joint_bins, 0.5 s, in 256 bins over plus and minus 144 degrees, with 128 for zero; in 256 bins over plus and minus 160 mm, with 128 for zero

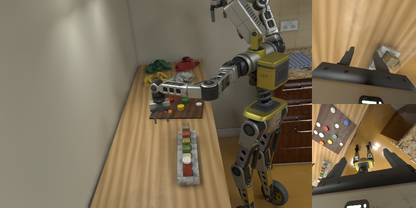R joints 155 10 -124 56 151 -114 39, 390 -103 518, 0 0 -100, 0 -100 0, 110. L joints 84 111 -85 95 -88 89 -52, 234 606 129, 0 1 -100, -59 -81 -1, 56. Torso joints 477. Base. Camera -936 1505 974, 72 -54 -45, -64 -75 -13

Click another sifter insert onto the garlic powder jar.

128 128 128 128 128 128 128 255 128 121 126 146 126 126 153 130 127 128 128 128
